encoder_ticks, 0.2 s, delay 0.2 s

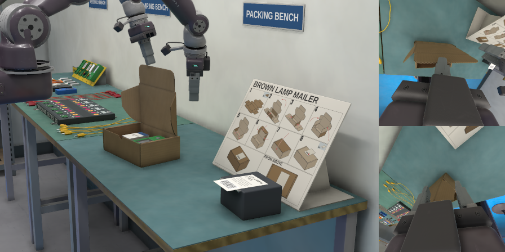R joints 4 53 1 81 20 40 15, 582 -173 231, 12 21 -97, -54 -81 -24, 63. L joints -11 38 6 86 21 39 -3, 554 40 307, 17 -26 -95, -1 -97 26, 0. Torso joints 831. Base. Camera -366 -1501 546, 56 79 -25, 82 -57 0
2089,2649,2062,2966,2272,2507,2224,63,1919,2481,2114,3031,2282,2489,2014,0,831,0,0,2048

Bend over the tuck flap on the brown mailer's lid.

2089,2652,2061,2963,2272,2509,2224,63,1916,2482,2125,3040,2291,2468,2005,0,831,0,0,2048
